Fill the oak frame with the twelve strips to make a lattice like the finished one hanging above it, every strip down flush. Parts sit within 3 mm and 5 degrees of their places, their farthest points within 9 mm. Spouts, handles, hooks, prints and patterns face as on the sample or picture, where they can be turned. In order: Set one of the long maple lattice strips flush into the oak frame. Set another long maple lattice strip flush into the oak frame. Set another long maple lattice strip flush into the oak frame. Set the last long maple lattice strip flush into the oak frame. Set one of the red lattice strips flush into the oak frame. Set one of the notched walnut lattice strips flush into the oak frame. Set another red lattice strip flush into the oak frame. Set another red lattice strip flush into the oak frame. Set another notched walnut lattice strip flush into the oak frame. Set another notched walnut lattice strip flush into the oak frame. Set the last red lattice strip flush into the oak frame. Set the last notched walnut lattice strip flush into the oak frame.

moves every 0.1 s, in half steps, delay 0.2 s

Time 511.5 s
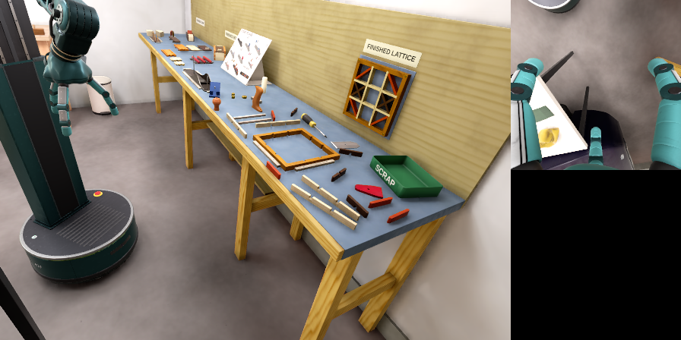C534 R394584422500600500593500462148t500416653i573542653m427542653e368505461

hold
Rt500506500i495497500m505497500
Rt500512500i490494500m510494500
Rt500511500i490494500m510494500
Rt500509500i491495500m509495500
Rt500506500i491495500m509495500
Rt500505500i491495500m509495500
Rt500505500i491495500m509495500
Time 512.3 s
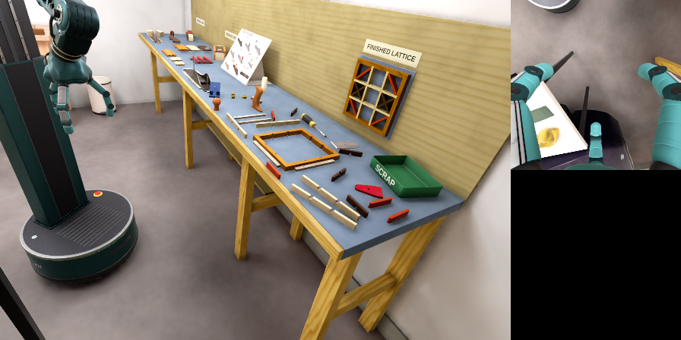C534 R394584422500600500593500462123t500430653i560535653m440535653e368505461

Rt500507500i491495500m509495500
Rt500508500i491495500m509495500
Rt500508500i490494500m510494500
Rt500508500i490494500m510494500
Rt500508500i490494500m510494500
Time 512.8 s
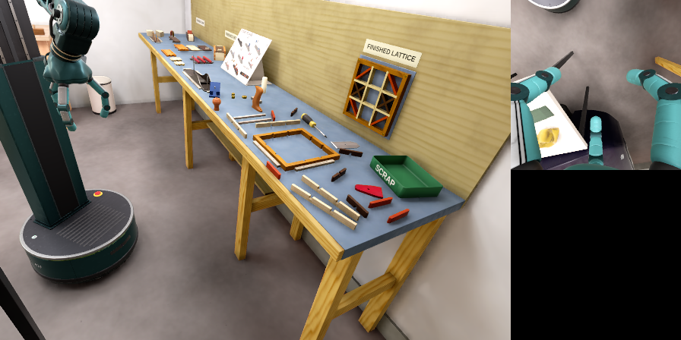C534 R394584422500600500593500462095t500440653i547527653m453527653e368505461

Rt500508500i490494500m510494500
Rt500509500i489494500m511494500
Rt500512500i489494500m511494500
Rt500512500i489493500m511493500
Rt500513500i493496500m507496500
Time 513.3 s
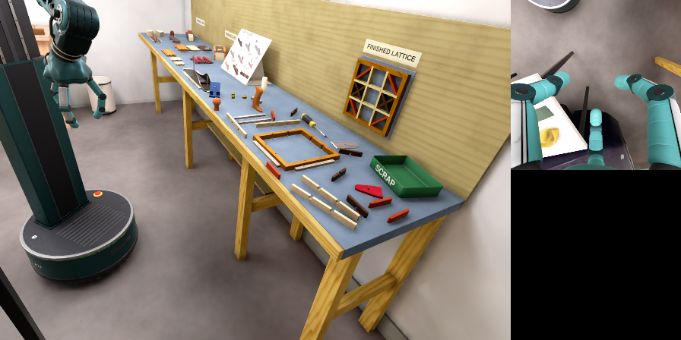C534 R394584422500600500593500462063t500453653i531518653m469518653e368505461

Rt500513499i494497499m506497499
Rt500513499i496498499m504498499
Rt500504499i493496498m507496498
Rt500510496i482490492m518490492
Rt500503500i500500501m500500501
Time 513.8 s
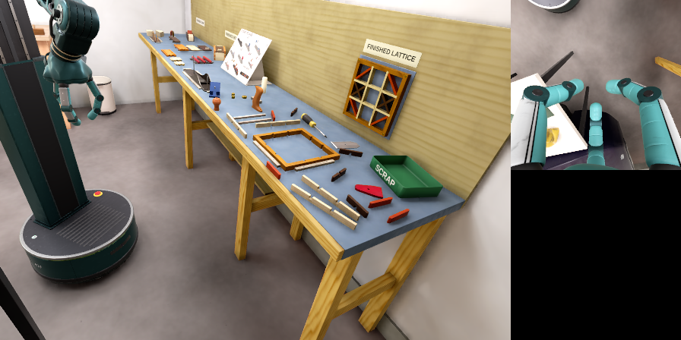C534 R394584422500600500593500462034t500473652i521512652m479512652e368505461

Rt500507498i494497497m506497497
Rt500497502i509505504m491505504
Rt500498502
hold
Rt500500501
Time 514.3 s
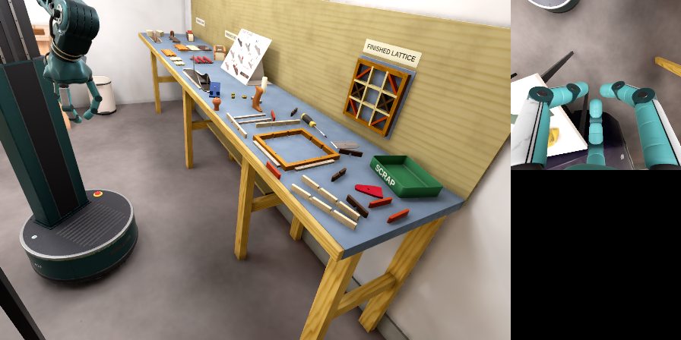C534 R394584422500600500593500462022t500478651i515509651m485509651e368505461

hold
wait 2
R501504496498504499500
R503510489493510496500
R505516482490518495500
R508520477487526491500
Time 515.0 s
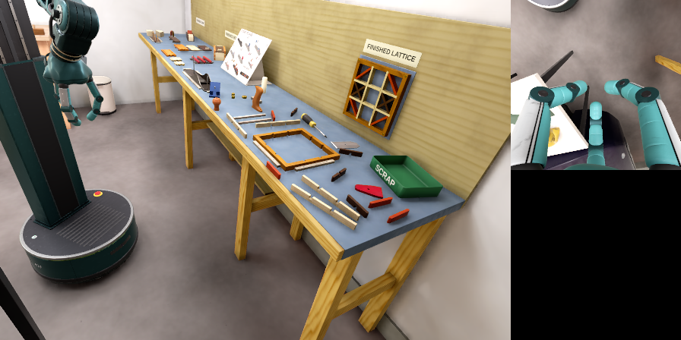C534 R394584421501600499592498460030t500477653i520512653m480512653e368505461

R508528471485534490500
R508530464480540489500
R504536463480548487500
R501534462479556485500
R497534461481562485500e475544499
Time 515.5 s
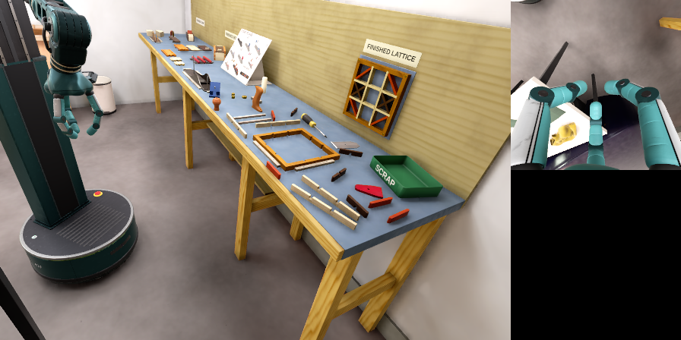C534 R396591413507598483575484436030t500477653i520512653m480512653e365514461

R491534463482566482500e473558502
R487536468485570484500
R481536476489576482500
R477534486493578483500
R474534497499578482500
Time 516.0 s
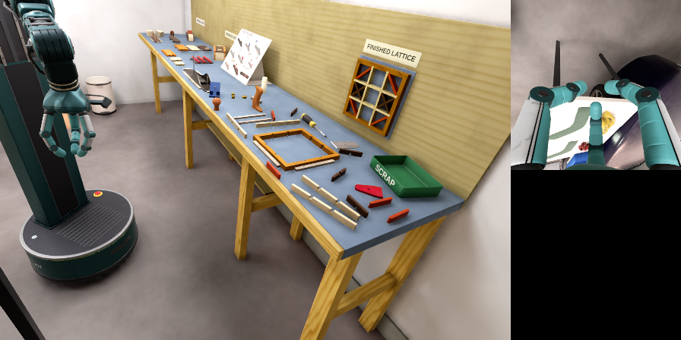C534 R394600403503593464523464410030t500477653i520512653m480512653e358525460

R474530505503578482500
R473530516508578483500
R477526521511574482500
R481524528516568483500
R485520534518564482500
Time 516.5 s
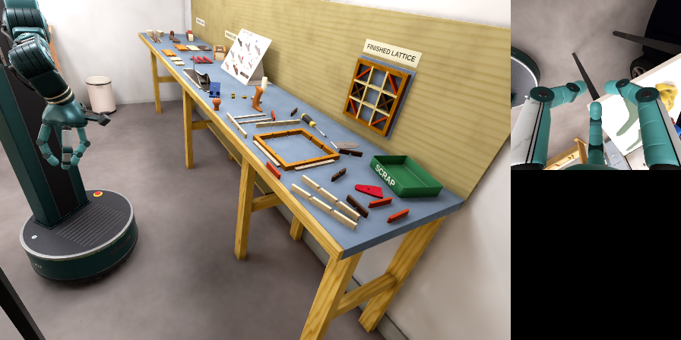C534 R387609405492594468452468418030t500477653i520512653m480512653e349541464

R490516536518558484500
R494510535519550486500
R497506532519542486500
R498504530518534489500
R499502525514528492500
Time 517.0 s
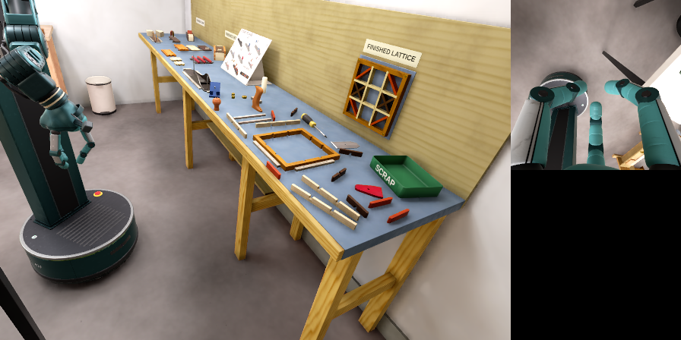C534 R384613414494599489413490452030t500477653i520512653m480512653e341553470

R501500518510520493500
R501502510507512496500
R501500504
hold
hold
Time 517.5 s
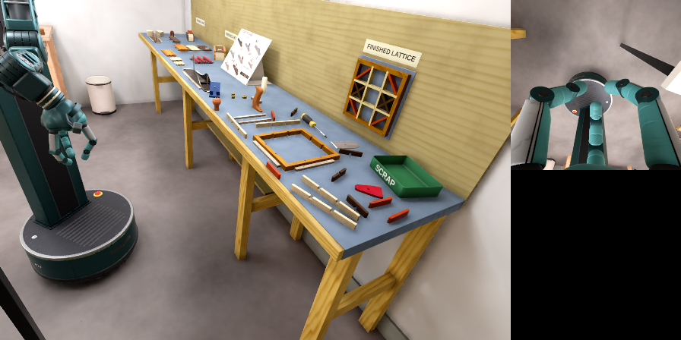C534 R384613419500600500405500470030t500477653i520512653m480512653e337557473

hold
B505500495
B516500483
B530499467
R505506494 B543498453
B553497443
R504506494 B559497438
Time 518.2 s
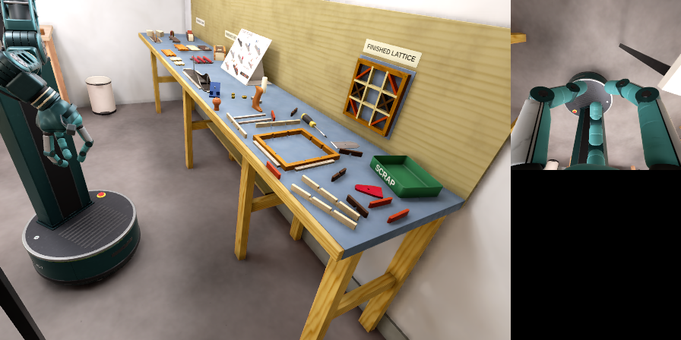C534 R383613413500600499403500475030t500477653i520512653m480512653e340557468

B562496435
B560497436
R496498500 B553497443
B544498453
B532499465
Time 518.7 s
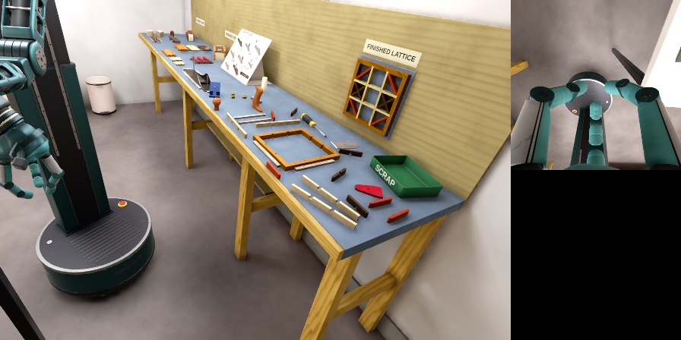C534 R382614380499600500400499497030t500477653i520512653m480512653e351557444

R498496504 B519499481
R499496506499500498500 B508499496
B507500509
R499496506 B515500520
B526500531
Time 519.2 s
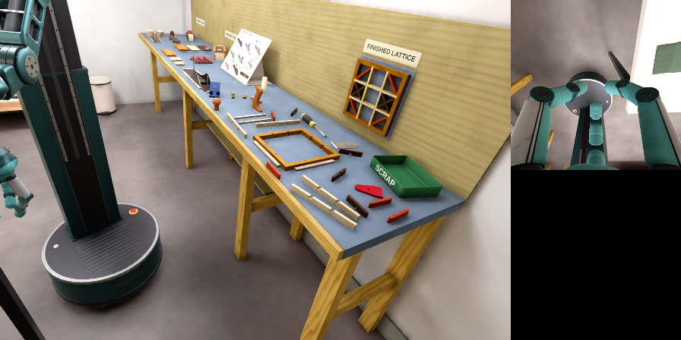C534 R378614363500600500400500508030t500477653i520512653m480512653e355557431

R511506494 B536501541
B545502552
B552502559
R504500502 B557503565
B562504571
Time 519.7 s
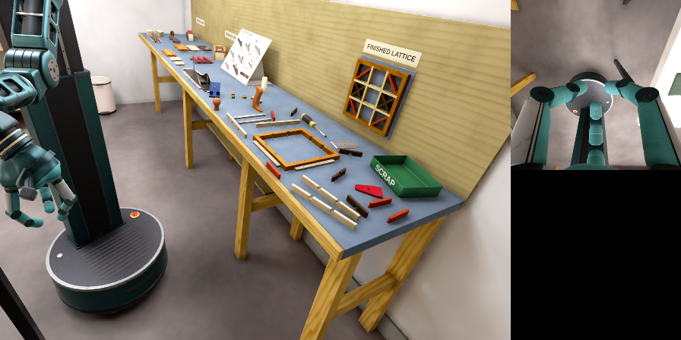C534 R406613360500600500400500496030t500477653i520512653m480512653e375558425

B566505576
B569505578
B569505578
B569505578
B568505576
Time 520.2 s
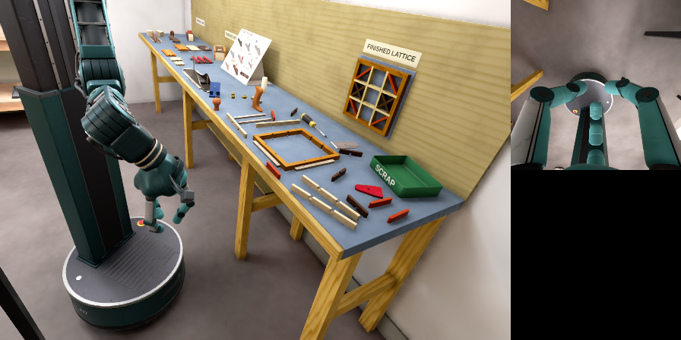C534 R468613364500600500405500470030t500477653i520512653m480512653e421558418

B565505572
B560504567
B555504560
B549503553
B541503544
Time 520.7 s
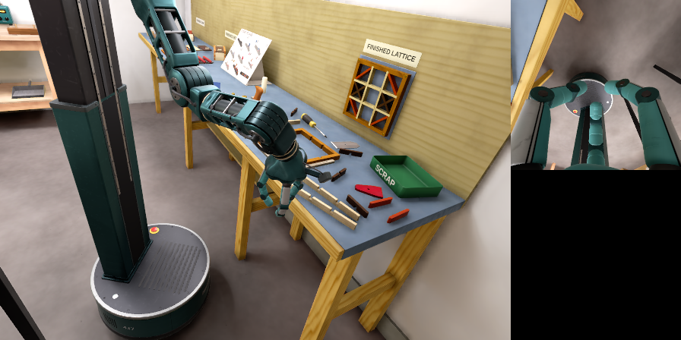C534 R531614385500600500417500445030t500477653i520512653m480512653e470558423

B532502534
R494496499 B523502524
B514501513
R495498495
R494498497
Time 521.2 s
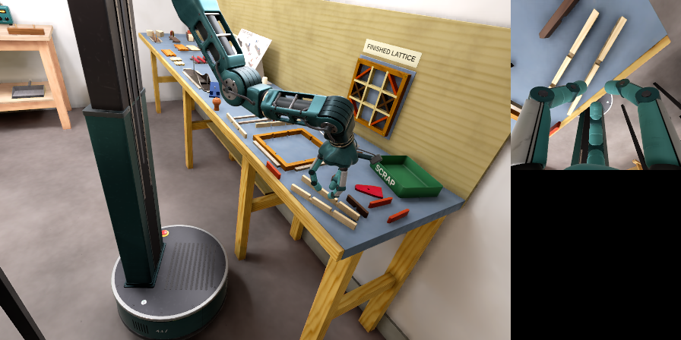C534 R563614405500600500426500432030t500477653i520512653m480512653e497558433

hold
hold
hold
hold
hold
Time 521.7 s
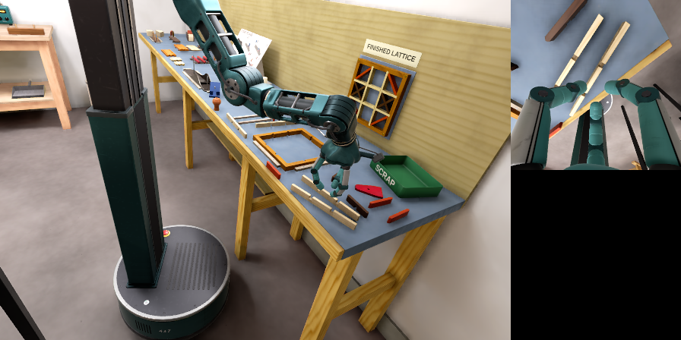C534 R563613405500600500427500432030t500477653i520512653m480512653e498558433

hold
hold
R495494503 B500500500
R490490509
R486488512
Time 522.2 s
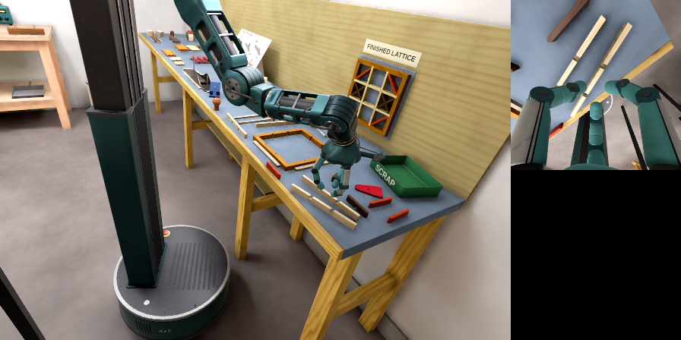C534 R564613405500600500427500432030t500477653i520512653m480512653e498558433

R486488512
R491496507
R495506503
R500508500
hold
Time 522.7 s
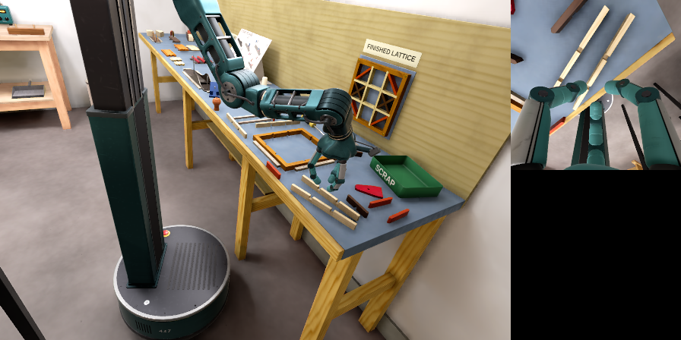C534 R561611408500600500427500432030t500477653i520512653m480512653e495561435

hold
hold
R500508498500498500500
R499520494
R499530492
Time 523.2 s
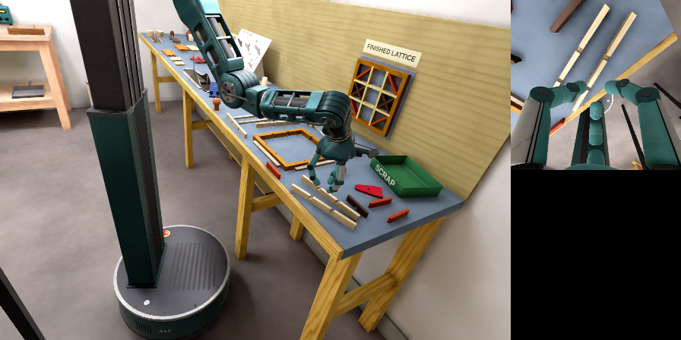C534 R561612408500600500427500432030t500477653i520512653m480512653e495561435

R501538494
R501546496
R500554500
R500548500500500500500
R500536500
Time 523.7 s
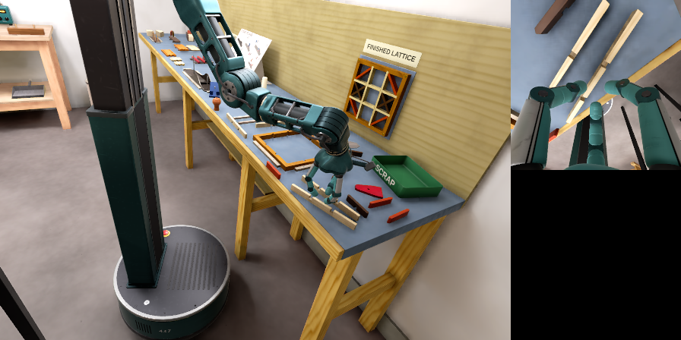C534 R561622406500600500427500431030t500477653i520512653m480512653e496560434

R500520500
hold
hold
hold
Rt500516498i492495500m508495500
Rt500516497
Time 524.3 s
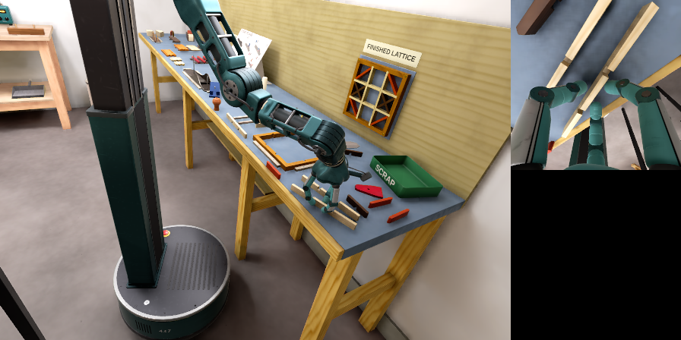C534 R561629406500600500427500431030t500477653i520512653m480512653e497559434

Rt500517496
Rt500519492i494496499m506497499
Rt500520491i491495497m508495497
Rt500520490i488493495m512493495
Ri485491492m515491492
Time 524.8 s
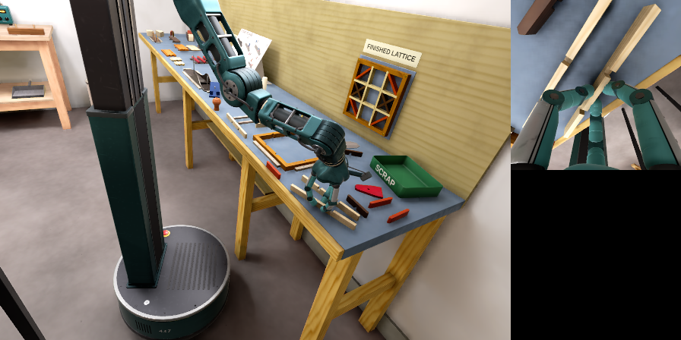C534 R561629406500600500427500431015t500489652i516509654m484509654e497559434

Ri484491491m516491491
hold
hold
R499484504
R498468512
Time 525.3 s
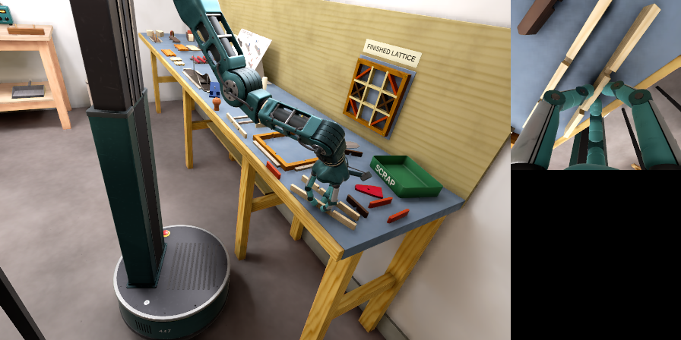C534 R561629406500600500427500431013t500489653i515508654m485508654e497559434

R495458534500504500500
R488460561498506502500
R484468588497508504500
R479480606497510504500
R478488612497512504500
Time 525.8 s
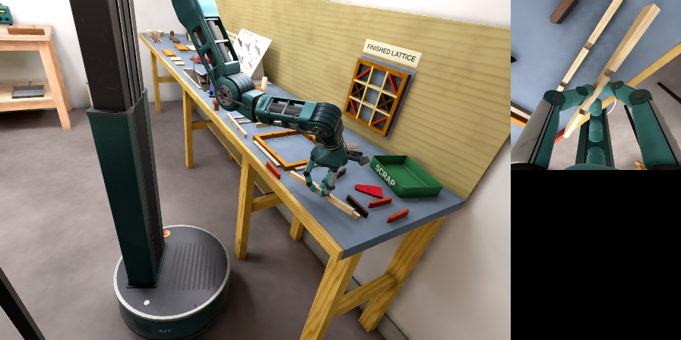C534 R559620415499600499425499433013t500489653i515508654m485508654e492564440

R480492612500512502500
R480494610500510502500
R480496612499510504500
R480498612497512504500
R478500612497512504500
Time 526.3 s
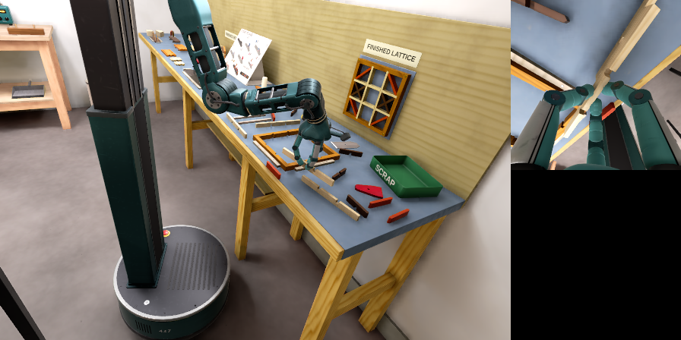C534 R553618446497600497419496441013t500489653i515508654m485508654e481574457

R478502612500512502500
R478504610500510502500
R482506598499510504500
R484506587499510504500
R487510567
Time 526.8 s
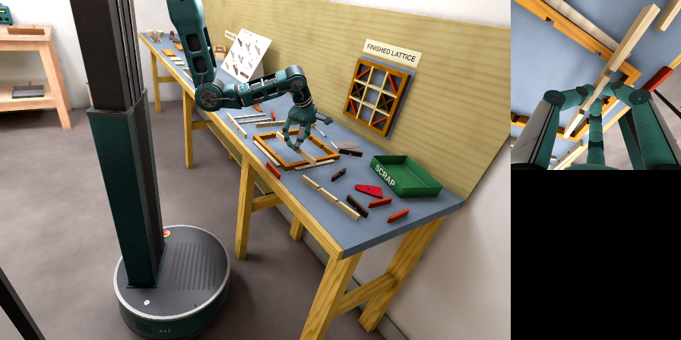C534 R547618475493600496414492450013t500489653i515508654m485508654e473577467

R492512549502504500500
R493514529
R496514513500502500500
R499510506
R500506502
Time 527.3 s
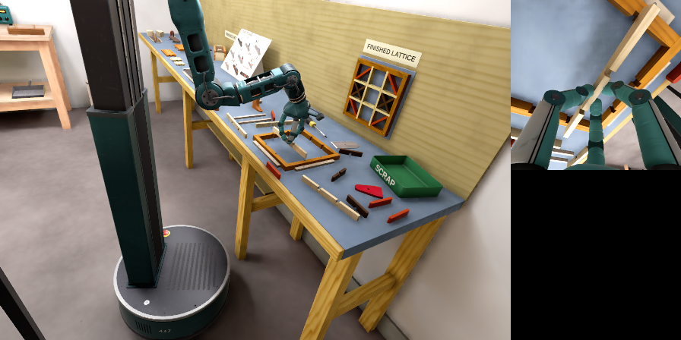C534 R545621490492600496411491454013t500489653i515508654m485508654e471578472

hold
R500502498
hold
hold
R500504500503500496500
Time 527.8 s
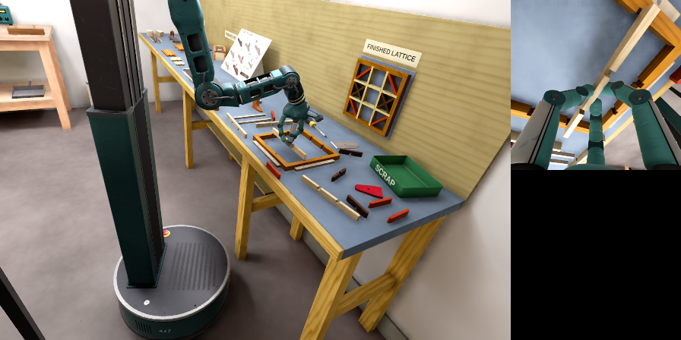C534 R545622490492600496411491455013t500489653i515508654m485508654e470578472

R498508502503500492500
R498510500503500494500
R500508500
R500508500
R498510500
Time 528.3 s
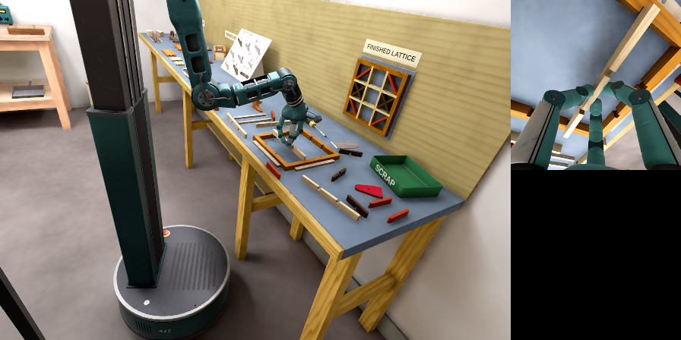C534 R545624490495600498411495455013t500489653i515508654m485508654e468578471

R498510500
R498510500
R498510500
hold
hold
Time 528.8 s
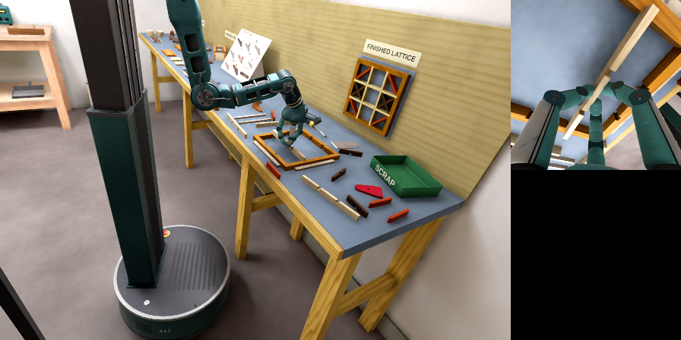C534 R545625490496600498411495455013t500489653i515508654m486508653e468578471

hold
R498502500t500510495i499499499m501499499
R496498499t500499500i499500500m501500500
Ri501500500m499500500
R498498498t500499500
R501490496t500499499i501501499m499501499
R503482496498500502500t500498499i502501499m498501499
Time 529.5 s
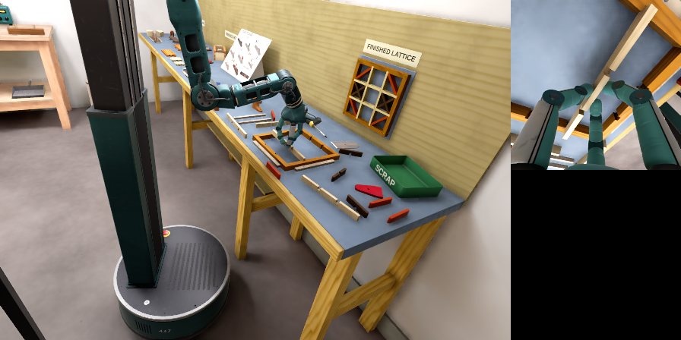C534 R544625490495600498411495455017t500486654i516509654m484509654e467579471

R502480502500500500500t500491498i506504499m494504499
R500484512503500494500t500490499i505503499
R497490520506500489500t500493500i503502500m497502500
R494496525507500485500t500498500
R495500532506500487500t500501500i499500500
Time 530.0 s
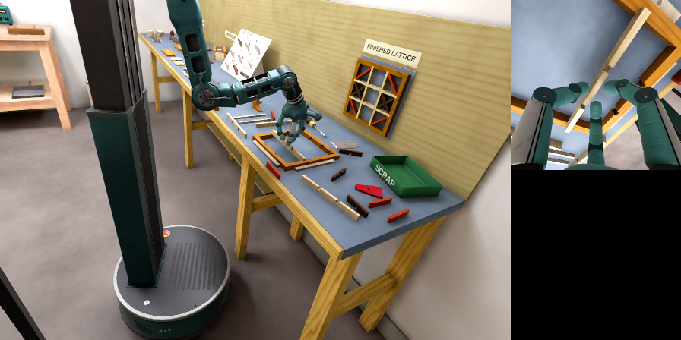C534 R544621491496600498411496454029t500478652i520512653m480512653e468578471

R495502534506500491500
R496508522503500494500
R497514508m501500500
R498518500
R500524498
